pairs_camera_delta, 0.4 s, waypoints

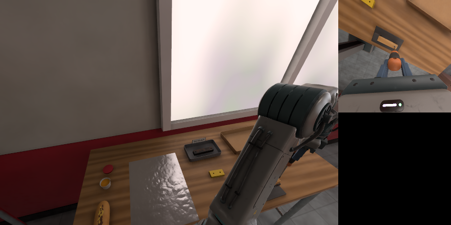R 546 180 612, -1 82 57, 67 -42 61, 32. Base. Camera 769, 0 -82 -57

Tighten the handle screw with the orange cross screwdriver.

position x=+0 y=-1 z=-2 rotation rx=+0.4 ry=-39.4 rz=-27.1 grip=-32 | base forward=+0 left=+0 turn_left=+0.0
